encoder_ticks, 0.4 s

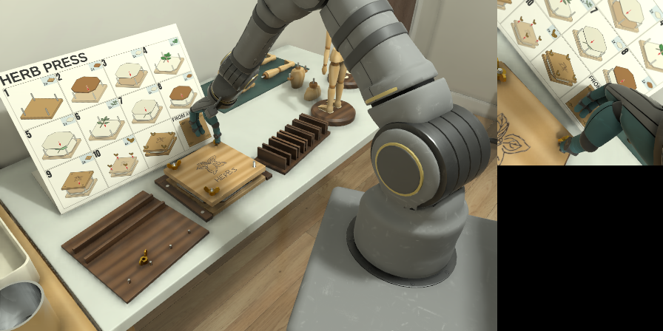R joints 35 42 -1 98 69 11 -81, 505 -268 62, 0 1 -100, 94 -34 -1, 44, tips 9 4 104, 17 61 105, 3 61 105. Torso joints 577. Base. Camera 112 434 586, 30 -73 -61, -93 -36 -2
2449,2529,2042,3169,2834,2170,1123,44,9,4,104,17,61,105,3,61,105,577,0,0,2048

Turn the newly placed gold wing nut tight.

2463,2495,2022,3188,2817,2199,1123,23,15,26,103,17,61,105,3,61,105,577,0,0,2048
